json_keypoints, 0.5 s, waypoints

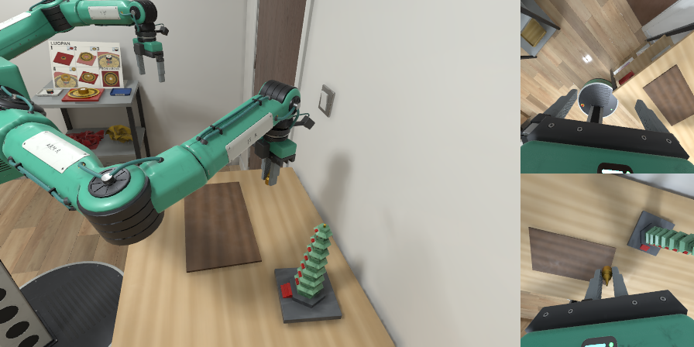R 448 -683 280, 0 1 -100, -26 -96 -1, 19. L 577 -28 367, 0 0 -100, 0 -100 0, 110. Base. Camera -62 -1004 706, 68 47 -57, 61 -79 7
{"right": {"points": [448.3, -684.1, 400.4, 452.9, -663.9, 280.6, 442.6, -701.5, 280.2]}, "left": {"points": [577.6, -28.4, 487.5, 577.4, -93.2, 367.4, 577.3, 36.8, 367.6]}, "base": [0.0, 0.0, 0.000]}

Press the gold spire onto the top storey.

{"right": {"points": [412.2, -836.1, 438.8, 414.3, -827.0, 318.7, 409.0, -846.3, 318.9]}, "left": {"points": [577.5, -28.2, 487.4, 577.4, -93.1, 367.4, 577.4, 36.9, 367.5]}}
